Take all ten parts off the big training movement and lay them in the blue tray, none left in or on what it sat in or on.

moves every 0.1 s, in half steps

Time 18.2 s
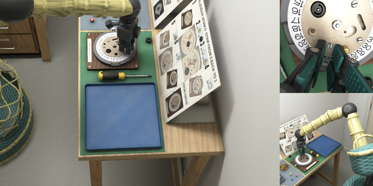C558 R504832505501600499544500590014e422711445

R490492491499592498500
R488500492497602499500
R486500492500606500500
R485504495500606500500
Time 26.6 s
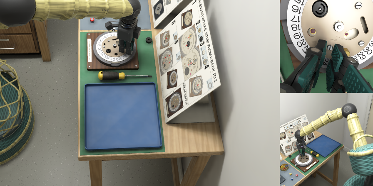C558 R504835505501600499533501595017e424714443

R501496502502494499500
R499486498502514499500
R499476496500536500503
R493480494500566500500
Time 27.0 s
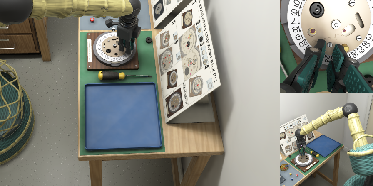C558 R504832505501600499544500590014e422712444

R490492491497592499500
R488498490497604499500
R486500492500606500500
R485506495500606500500
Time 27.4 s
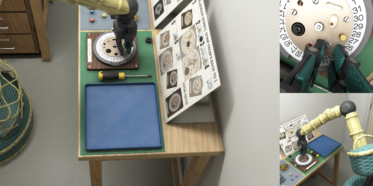C558 R501831503501600499597500525017e417703457

R484514498498606501500
R484514504498606501500
R483512506497606499500
R486508508497606499500
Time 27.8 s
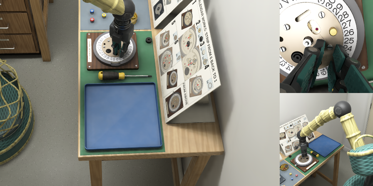C558 R498835503499600498584500446017e414697476

R488502509500598500483
R494502507500558500500
R498502501500510500500
R504500494500456500500
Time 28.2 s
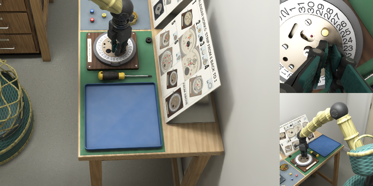C558 R497835504499600499565500424008e412695487

R510500492500414500500
R512500491501398502500
R515500494501394502500
R515500499502394499500
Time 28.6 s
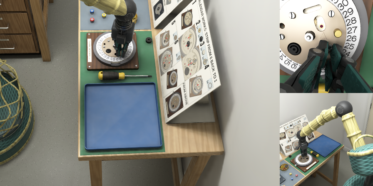C558 R500835503499600498600500491008e416699470

R515502501502394499500
R515500505502394499500
R514500508502394499500
R511502511503394501500
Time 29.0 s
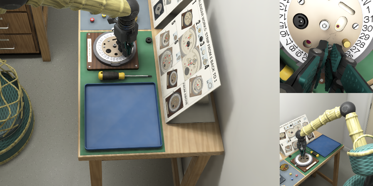C558 R503835503501600498581501559008e421707453

R509502512503398501500
R506500510503422501500
R503500507502452499510
R501500504502478499506
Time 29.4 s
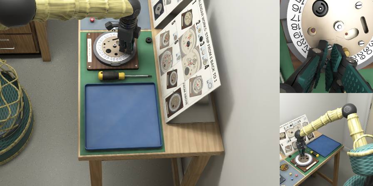C558 R505835505501600498532501595015e424714443

R501498502
R498498501502500499500
R498498501
R498498501500500500500
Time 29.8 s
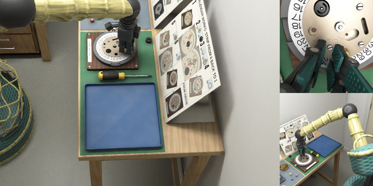C558 R504834505502600499531500595014e424715441

hold
hold
R500500500
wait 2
R499486498500516500500
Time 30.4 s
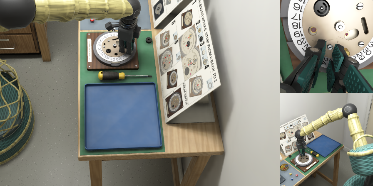C558 R505834505501600499532500595014e424715442

R497476497500538500503
R493480494500568500500
R490494491498594501500
R488498492497604499500
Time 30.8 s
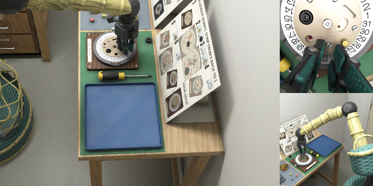C558 R503831503501600499579500561017e420708449

R484500493497606499500
R483504496500606500500
R484514498500604500500
R485516501498604501500
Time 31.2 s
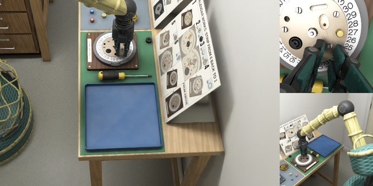C558 R500833502500600499599500485017e416699465

R485512506498606501500
R485506510497606499500
R487502509497598499483
R494500507500558500500
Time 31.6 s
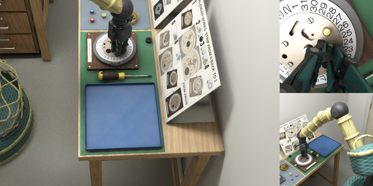C558 R497835504499600498562499421008e412695486

R501500502500510500500
R505500496500456500500
R510500492500414500500
R514500492503398501500
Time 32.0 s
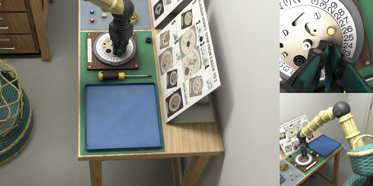C558 R498835503499600498588500452008e414696479

R515500494503392501500
R515500499502392499500
R516500502502392499500
R516500507502392499500
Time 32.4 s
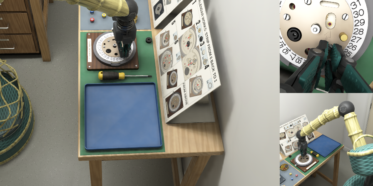C558 R502835503500600498595501532008e418703460

R514500509502394499500
R511500513503394501500
R509500514503398501500
R504500511504422500500
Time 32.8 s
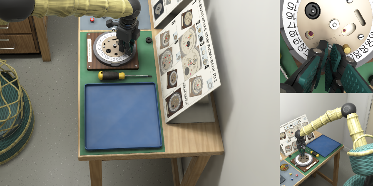C558 R504835505501600498546501589008e423712446

R501500508504450499510
R500498504502476499506
R498496501500496500500
R497486499500516500500
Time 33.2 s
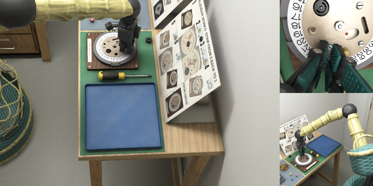C558 R505835505502600499533501594008e424715442

R496474495500536500509
R493472492500566500500
R488486492500594500500
R488500492500604500500
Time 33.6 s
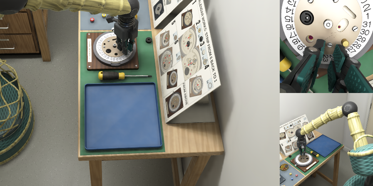C558 R503831503501600499579500562017e420708449

R488502492498606501500
R485506495498606501500
R483512500500606500500
R484516502499606498500
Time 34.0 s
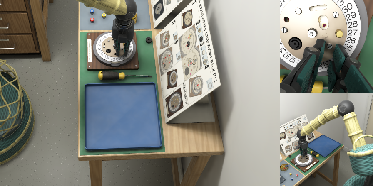C558 R500833503500600499599500484017e416700465

R484514504497606499500
R484506508498606501500
R487502511498598501500
R494502507500560500500
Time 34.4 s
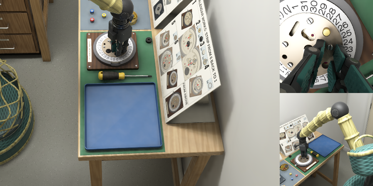C558 R497835504499600499566500425017e412695485

hold
hold
R499500498498498501492
R500500500498490501492
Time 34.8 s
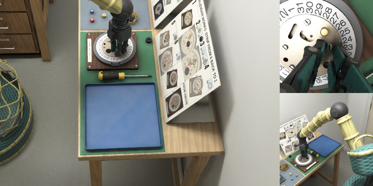C558 R497835504499600499560499420012e412695487

R505500496500452500492
R510500492501414502491
R512500493501398502500
R516500496502394499500
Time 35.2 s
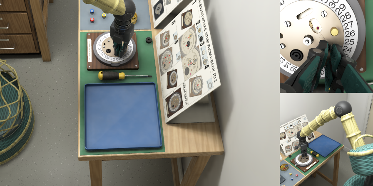C558 R499835503499600498596500471008e415698474

R515500499502392499500
R516500502502392499500
R515500505503392501500
R514500509503394501500
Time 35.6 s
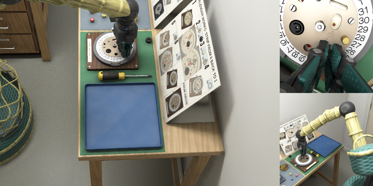C558 R502835503500600498591501542008e420705455

R511500513502394499500
R509500514504398499500
R504500511504422500500
R503500507503450501510
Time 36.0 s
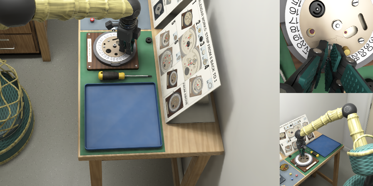C558 R505835505501600499537501593008e424714443

R500500504502476499506
R499496503
R497484499500516500500
R498476494500538500503
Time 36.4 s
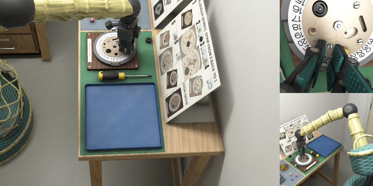C558 R504833505501600499540500592015e423714442

R493482494500566500500
R488494492498592501500
R488498492497604499500
R487500494497606499500
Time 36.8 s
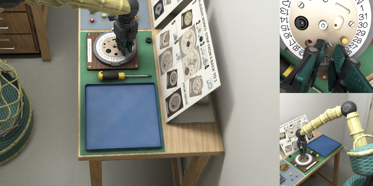C558 R503831503501600498585500553017e419705452

R485504495500606500500
R484514498500606500500
R484516502498606501500
R485512506498606501500
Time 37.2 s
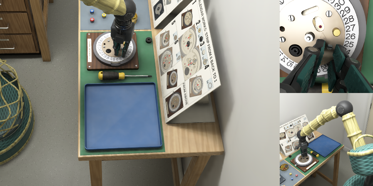C558 R499834503499600499593500464017e415698470

R486506508497606499500
R488502509497598499483
R492500507500558500500
R499500503500510500500
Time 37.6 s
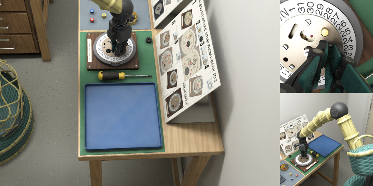C558 R497835504499600499560500420008e412695486

R504500494500456500500
R510500492500414500500
R512500493503396501500
R515500494503394501500
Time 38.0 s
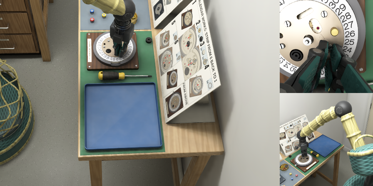C558 R499835503499600498596500471008e415698473

R515500499502394499500
R516500502502392499500
R515500505502394499500
R514500508502394499500
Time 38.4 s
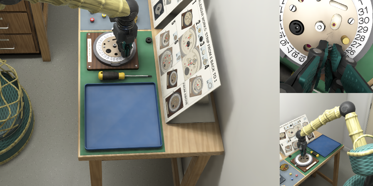C558 R503835503501600498586501551008e420705455

R511500511503394501500
R509500514503398501500
R504500511503422501500
R501500508502452499500
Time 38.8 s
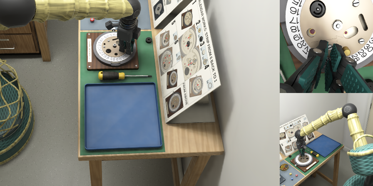C558 R504835505501600499540501592008e424714443

R500498504502478499500
R501496502500494500500
R500494500
R498494501500500500500
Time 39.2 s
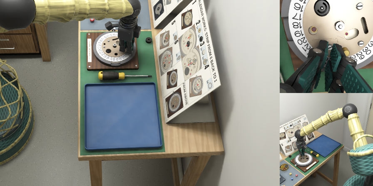C558 R505834505502600499531501595008e424715441

hold
hold
R501498502
hold
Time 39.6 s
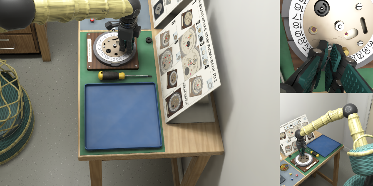C558 R505833505502600499531500595008e424715441

hold
hold
R500486500
R501470497500502500500
R506460483500518500500
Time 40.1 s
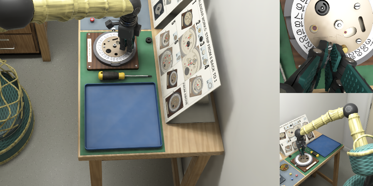C558 R505831505502600499531500595008e422714440

R515460462500534500500
R529468435500544500500
R540478414498552501500
R542490404498556501500
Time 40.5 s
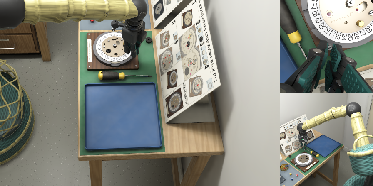C558 R511823492501600499560500580008e418711438

R544498404497558499500
R544508402497560499500e506512487
R543518404499560498500e513518489
R540532414499558498500e516518498
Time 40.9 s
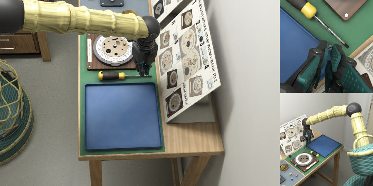C558 R521825470500600499589500545008e419714435

R531540430497554499500
R520542456497548499500
R509536479497540499500
R502520495500522500500
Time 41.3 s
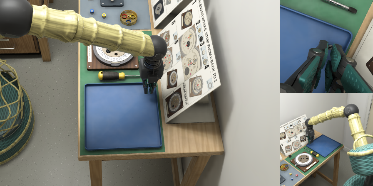C558 R526833459500600498599500512008e424717437

R498504501500506500500
hold
R499498503
hold
